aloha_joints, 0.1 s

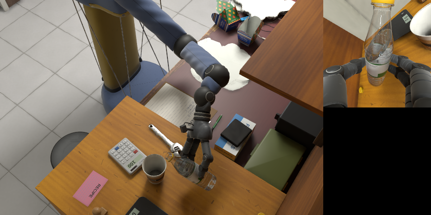R joints 47 -14 33 94 63 -27 88, 903 -642 139, 40 -77 -50, -68 11 -72, 52, tips 0 -37 176, 15 38 178, -15 38 178. Torso joints 740. Camera 1141 -1089 1267, -36 43 -82, 79 61 -3
[0.814, -0.240, 0.583, 1.632, 1.103, -0.475, 1.544, 0.34, 0.000, -0.037, 0.176, 0.015, 0.038, 0.178, -0.015, 0.038, 0.178, 0.740]

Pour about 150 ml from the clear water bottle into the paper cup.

[0.814, -0.240, 0.583, 1.633, 1.104, -0.475, 1.541, 0.25, 0.000, -0.027, 0.173, 0.015, 0.028, 0.176, -0.015, 0.028, 0.176, 0.740]
